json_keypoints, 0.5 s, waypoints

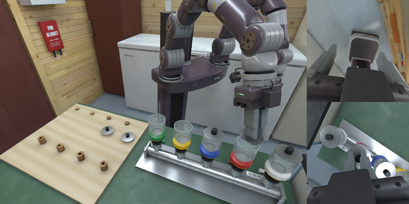R 564 -296 244, 31 -7 -95, -21 -98 1, 14. L 392 134 95, 0 0 -100, 0 -100 0, 94. Base. Camera 695 -672 537, -72 42 -54, 51 86 -2
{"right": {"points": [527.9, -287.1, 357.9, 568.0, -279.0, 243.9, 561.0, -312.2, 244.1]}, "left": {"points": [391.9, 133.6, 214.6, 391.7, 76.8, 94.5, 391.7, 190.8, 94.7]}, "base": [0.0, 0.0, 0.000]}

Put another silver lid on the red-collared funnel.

{"right": {"points": [527.0, -289.8, 342.8, 566.1, -287.2, 228.9, 561.9, -307.0, 228.8]}, "left": {"points": [392.2, 133.4, 214.5, 391.9, 76.6, 94.4, 391.9, 190.6, 94.7]}, "base": [0.1, 0.1, 0.000]}
